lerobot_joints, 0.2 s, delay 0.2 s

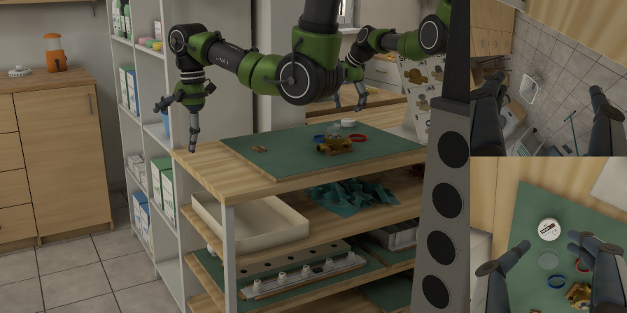R joints 10 21 67 26 -56 138, 651 -282 949, 0 0 -100, -92 -40 0, 57, tips 0 -37 146, 12 37 146, -12 36 146. L joints 21 3 103 -1 -110 -2, 515 385 1010, 53 19 -83, -78 -26 -56, 126, tips 0 75 145, 12 -74 147, -12 -74 147. Torso joints 814. Base. Camera -651 786 1360, 85 -41 -34, -45 -89 -3
{"right_j1.pos": 10.2, "right_j2.pos": 21.1, "right_j3.pos": 67.5, "right_j4.pos": 25.6, "right_j5.pos": -56.4, "right_j6.pos": 138.1, "right_grip.pos": 45, "right_thumb_x.pos": 0.0, "right_thumb_y.pos": -37.2, "right_thumb_z.pos": 145.5, "right_index_x.pos": 11.5, "right_index_y.pos": 36.6, "right_index_z.pos": 146.4, "right_middle_x.pos": -11.5, "right_middle_y.pos": 36.5, "right_middle_z.pos": 146.3, "left_j1.pos": 20.6, "left_j2.pos": 2.5, "left_j3.pos": 102.5, "left_j4.pos": -1.1, "left_j5.pos": -110.5, "left_j6.pos": -2.2, "left_grip.pos": 100, "left_thumb_x.pos": 0.0, "left_thumb_y.pos": 75.2, "left_thumb_z.pos": 145.4, "left_index_x.pos": 11.5, "left_index_y.pos": -74.1, "left_index_z.pos": 146.5, "left_middle_x.pos": -11.5, "left_middle_y.pos": -74.1, "left_middle_z.pos": 146.5, "t1.pos": 814.4, "forward.pos": 0.0, "left.pos": 0.0, "turn_left.pos": 0.0}

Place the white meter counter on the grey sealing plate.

{"right_j1.pos": 10.5, "right_j2.pos": 21.6, "right_j3.pos": 64.3, "right_j4.pos": 26.6, "right_j5.pos": -54.2, "right_j6.pos": 136.3, "right_grip.pos": 45, "right_thumb_x.pos": 0.0, "right_thumb_y.pos": -37.3, "right_thumb_z.pos": 145.4, "right_index_x.pos": 11.5, "right_index_y.pos": 37.2, "right_index_z.pos": 146.4, "right_middle_x.pos": -11.5, "right_middle_y.pos": 36.9, "right_middle_z.pos": 146.3, "left_j1.pos": 20.6, "left_j2.pos": 2.5, "left_j3.pos": 102.5, "left_j4.pos": -1.1, "left_j5.pos": -110.5, "left_j6.pos": -2.2, "left_grip.pos": 100, "left_thumb_x.pos": 0.0, "left_thumb_y.pos": 75.2, "left_thumb_z.pos": 145.4, "left_index_x.pos": 11.5, "left_index_y.pos": -74.1, "left_index_z.pos": 146.5, "left_middle_x.pos": -11.5, "left_middle_y.pos": -74.1, "left_middle_z.pos": 146.5, "t1.pos": 814.4, "forward.pos": 0.0, "left.pos": 0.1, "turn_left.pos": 0.0}
